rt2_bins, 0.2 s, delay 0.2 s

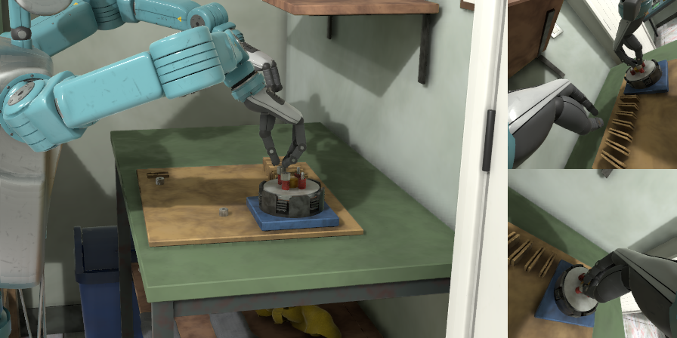R 554 -279 120, -1 0 -100, 85 -53 -1, 3, tips 15 38 124, 23 56 125, 6 57 125. L 625 -66 175, 14 -21 -97, -53 81 -26, 1, tips 16 -35 124, 16 -59 125, 7 -43 74. Base. Camera -154 -1614 561, 42 86 -29, 90 -44 1

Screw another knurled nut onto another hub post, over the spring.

0 128 128 128 129 127 203 241 128 128 128 128 128 128 128 128 128 128 128 128 128 128 128 251 128 128 128 128 128 128 128 128 128 128 128 128
